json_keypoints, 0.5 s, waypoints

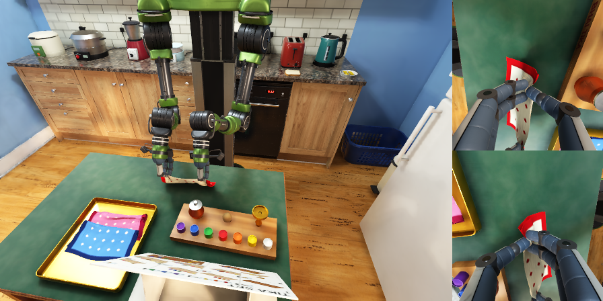R 558 -85 887, -1 0 -100, -100 4 1, 0, tips 0 -5 142, 12 6 144, -12 5 144. L 557 70 887, -1 0 -100, 100 4 -1, 0, tips 0 6 142, 12 -7 145, -12 -7 144. Base. Camera 1162 251 1534, -77 -11 -63, -14 99 0
{"right": {"points": [558.9, -85.6, 1007.0, 568.0, -85.9, 887.0, 548.0, -85.1, 887.1], "thumb": [0.0, -4.9, 141.8], "index": [11.5, 5.6, 144.2], "middle": [-11.5, 4.8, 144.2]}, "left": {"points": [557.7, 69.8, 1006.6, 567.0, 70.2, 886.5, 547.0, 69.4, 886.7], "thumb": [0.0, 6.1, 142.3], "index": [11.5, -7.3, 144.5], "middle": [-11.5, -6.5, 144.3]}, "base": [0.0, 0.0, 0.000]}

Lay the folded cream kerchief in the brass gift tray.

{"right": {"points": [518.4, -85.7, 1068.9, 528.7, -87.1, 948.9, 508.3, -85.7, 948.9], "thumb": [0.0, 13.0, 131.6], "index": [11.5, -8.9, 137.1], "middle": [-11.5, -9.8, 137.0]}, "left": {"points": [518.2, 70.5, 1068.0, 528.0, 71.0, 948.0, 508.0, 69.7, 948.1], "thumb": [0.0, -12.7, 131.2], "index": [11.5, 8.7, 136.5], "middle": [-11.5, 9.4, 136.3]}, "base": [0.0, -0.1, 0.000]}
